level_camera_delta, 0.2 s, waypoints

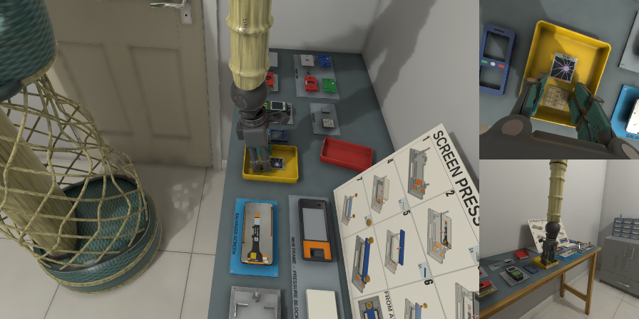R 81 654 551, 21 98 -3, -9 -1 -100, 50. Base. Camera 680, 2 77 64, 100 -3 0

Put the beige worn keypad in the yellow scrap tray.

R501501500500500500500 B500500500
